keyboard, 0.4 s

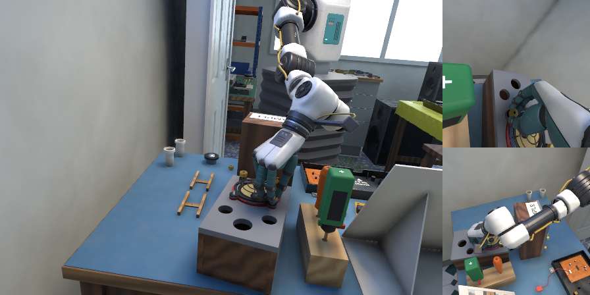R 134 318 558, 0 100 0, -80 0 -61, 9, tips 15 35 124, 24 58 126, 6 59 125, -10 43 56, -22 42 51. Base. Camera 456, 2 36 93, 100 -7 0

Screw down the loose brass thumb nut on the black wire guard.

> z9 thumb -6 -16 3 index 2 11 2 middle 0 11 2
